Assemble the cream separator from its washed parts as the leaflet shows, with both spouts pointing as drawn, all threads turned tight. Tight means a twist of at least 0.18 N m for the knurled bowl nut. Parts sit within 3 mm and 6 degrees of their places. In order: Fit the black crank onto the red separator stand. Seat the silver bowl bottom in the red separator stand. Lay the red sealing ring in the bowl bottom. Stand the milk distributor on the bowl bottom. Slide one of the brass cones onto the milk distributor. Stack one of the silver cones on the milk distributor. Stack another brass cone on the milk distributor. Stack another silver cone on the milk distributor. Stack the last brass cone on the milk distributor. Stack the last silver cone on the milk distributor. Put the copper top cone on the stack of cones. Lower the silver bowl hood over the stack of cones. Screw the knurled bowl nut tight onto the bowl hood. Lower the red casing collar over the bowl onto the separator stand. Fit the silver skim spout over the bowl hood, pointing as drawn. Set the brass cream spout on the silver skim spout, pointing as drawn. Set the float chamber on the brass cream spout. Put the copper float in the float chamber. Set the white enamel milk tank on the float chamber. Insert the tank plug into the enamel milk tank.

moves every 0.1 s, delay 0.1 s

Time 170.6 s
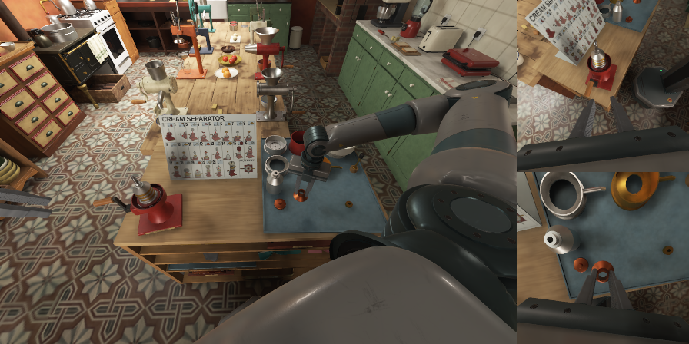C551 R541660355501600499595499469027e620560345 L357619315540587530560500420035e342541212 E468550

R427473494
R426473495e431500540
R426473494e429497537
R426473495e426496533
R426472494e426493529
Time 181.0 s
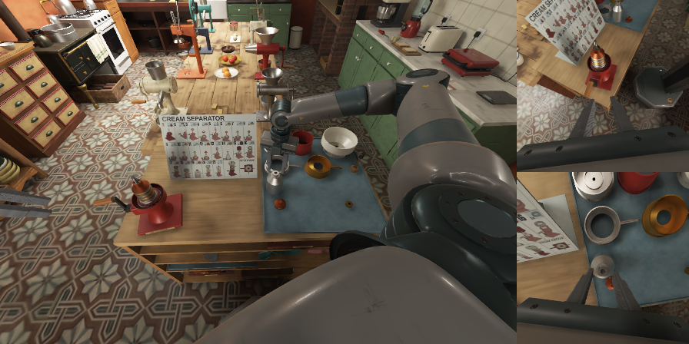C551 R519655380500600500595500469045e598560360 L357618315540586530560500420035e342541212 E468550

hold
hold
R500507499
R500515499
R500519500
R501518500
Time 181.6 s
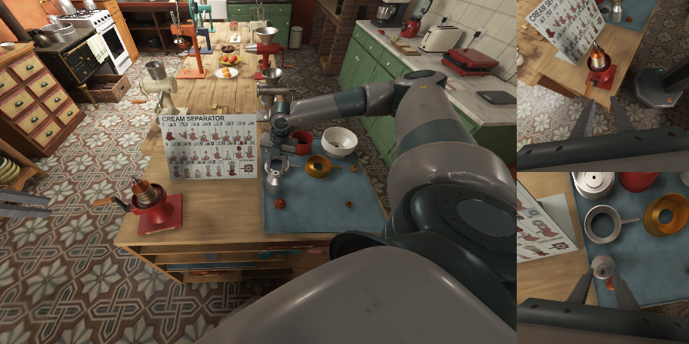C551 R519657380500600500595500469045e597561361 L357618315540586530560500420035e342541212 E468550

R501513500
R501508499
hold
hold
hold
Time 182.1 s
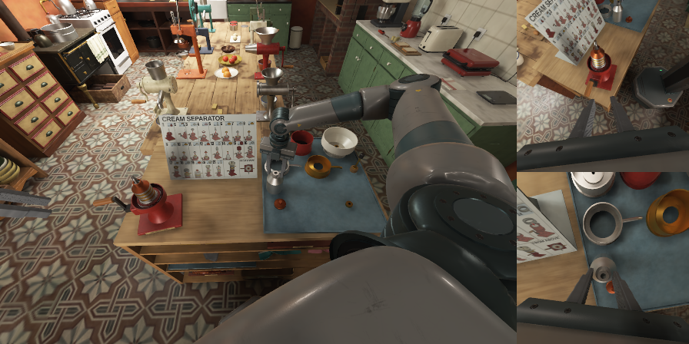C551 R519662380500600500595500469045e596563361 L357618315540586530560500420035e342541212 E468550

R500499499500500500460
R500499499500500500460
R500499499500500500460
R501499499500500500490
R499493499500500500490
R495483498500500500490
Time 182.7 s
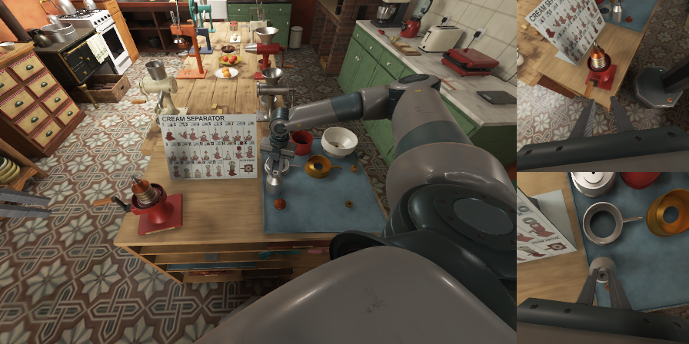C551 R519662380500600500595500469025e596563361 L357618315540586530560500420035e342541212 E468550

R484471497
R468462495
R453457493
R444456492
R439457491
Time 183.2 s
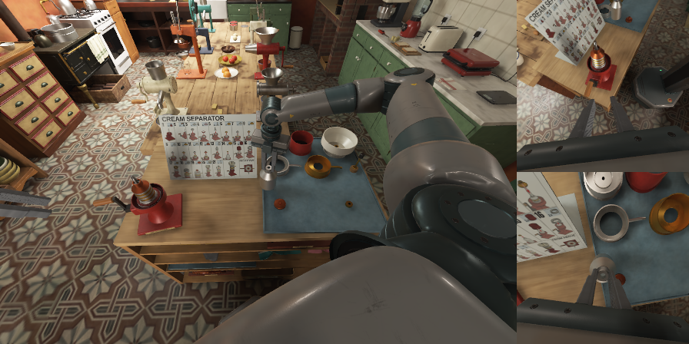C551 R507649379500600500595500468025e588560365 L357618315540587530560500420035e342541212 E468550

R438457491
R438458490e444484516
R439457491e442482514
R439457490e439479512
R438457491
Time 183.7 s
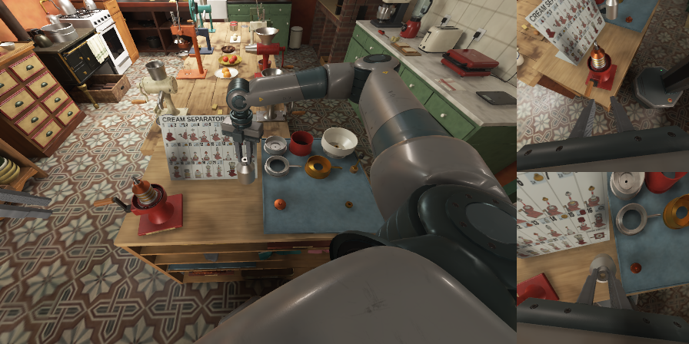C551 R483634376501600500595499468025e567554371 L357619315540587530560500420035e342541211 E468550

R438457491
R438457491
R439458491
R439458491
R439458490
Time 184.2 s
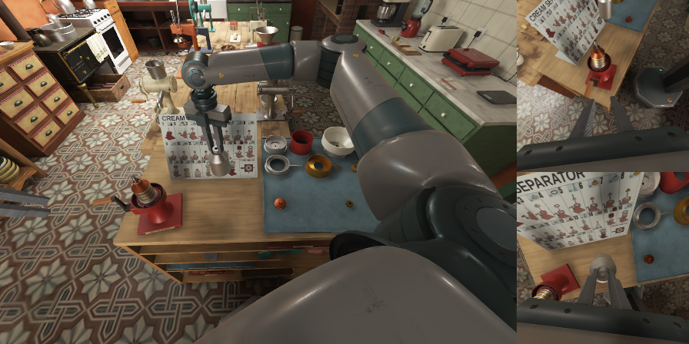C551 R462618373501600500595499468025e549546372 L357618315540586530560500420035e343540211 E468550

R439458490
R439459487
R438461484
R438464479
R439467475
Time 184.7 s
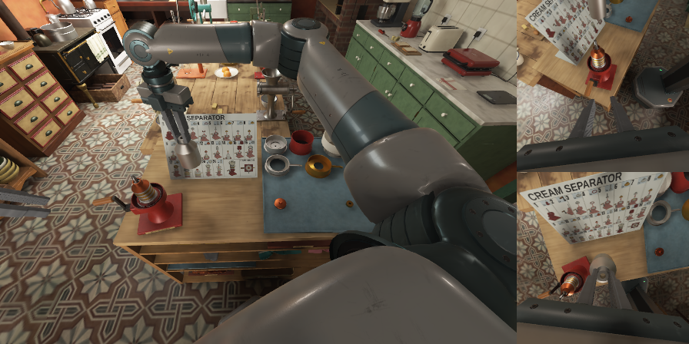C551 R438603368501600499595499469025e525539368 L357618315540586530560500420035e343540211 E468550

R439470470
R440474466
R441477463
R442478461
R447485463
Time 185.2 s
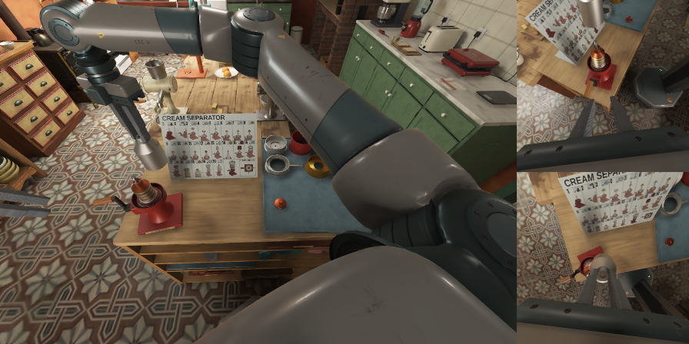C551 R412592355501600500595499469025e497532356 L357618315540586530560500420035e343540211 E468550

R457495469
R471504478
R484510487
R494510494
R499507498
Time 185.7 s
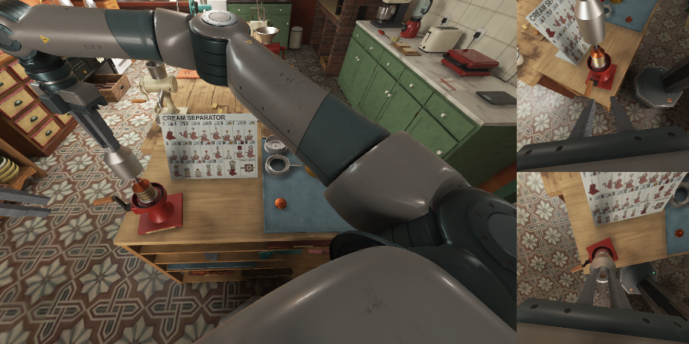C551 R400593347500600500595500469025e485532348 L358618315540586530560500420035e343540212 E468550

R501504499
R501501498
hold
hold
hold
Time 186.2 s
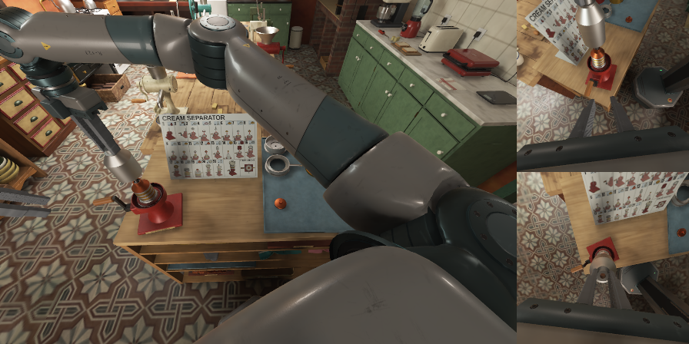C551 R399594347500600500595500469025e485533348 L357618315540586530560500420035e343540211 E468550

hold
hold
hold
R503498500e497498498
R504498500
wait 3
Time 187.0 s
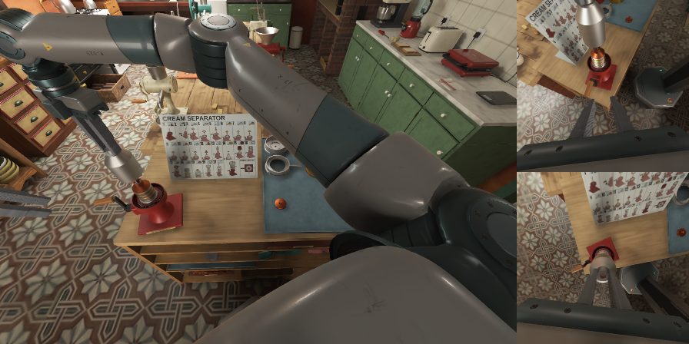C551 R399595347500600500595500469025e485533348 L357618315540586530560500420035e343541212 E468550

hold
R503510499
R503523498
R503541499
R503552499
